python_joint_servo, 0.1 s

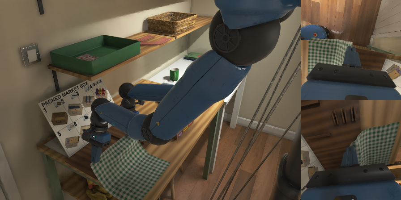R joints -14 26 58 0 -85 -76, 572 -91 122, 0 1 -100, -100 0 0, 2. L joints -16 27 58 -16 -90 -73, 572 142 134, 0 29 -96, 100 0 0, 2. Torso joints 836. Base. Camera 3 654 815, 45 -75 -48, -86 -52 0
right.servo_j([-0.245, 0.459, 1.020, 0.005, -1.476, -1.326])
right.gripper.move(0.002)
left.servo_j([-0.277, 0.472, 1.008, -0.287, -1.564, -1.279])
left.gripper.move(0.002)
torso.move(0.836)
base.move(0.000, 0.000, 0.000)

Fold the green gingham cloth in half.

right.servo_j([-0.251, 0.417, 1.096, 0.005, -1.510, -1.321])
right.gripper.move(0.000)
left.servo_j([-0.283, 0.435, 1.072, -0.286, -1.592, -1.281])
left.gripper.move(0.001)
